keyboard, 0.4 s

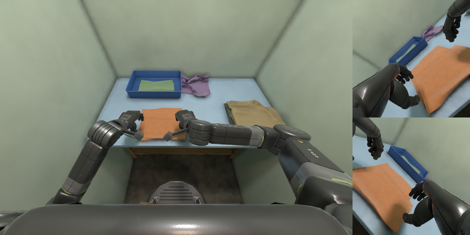R 21 500 324, -6 97 22, -27 -23 94, 49, tips 15 15 124, 21 79 125, 4 79 125, -13 79 122, -28 81 109. L -188 501 323, 4 97 23, -17 23 -96, 49, tips 15 -16 124, 21 -79 125, 4 -80 125, -13 -78 121, -27 -79 109. Base. Head 0 52. Camera 592, 0 80 59, 100 0 0

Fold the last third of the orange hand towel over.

R> a3 f3 w63 k5 l2 x6 thumb 0 4 0 index 0 -2 0 middle 0 -2 0 ring 0 -2 0 little 0 -3 0 L> a2 f3 w60 k5 j1 x7 thumb 0 0 1 index 0 2 0 middle 0 2 0 ring 0 1 0 little 0 1 0
